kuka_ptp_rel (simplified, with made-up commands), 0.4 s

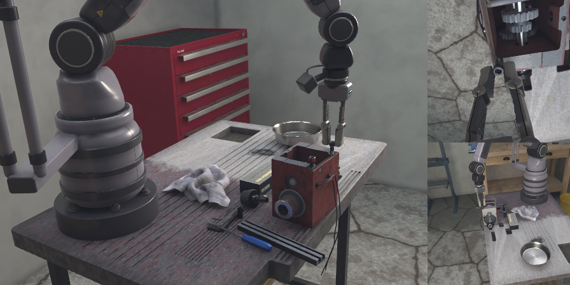R joints -1 45 104 1 32 120, 445 9 149, -1 1 -100, -87 50 1, 11. Camera 289 -806 441, -8 94 -34, 100 6 -6

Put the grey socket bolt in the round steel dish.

PTP_REL {A1 0.12, A2 -0.02, A3 0.33, A4 0.37, A5 -0.68, A6 -52.13}
GRIP(0.0)
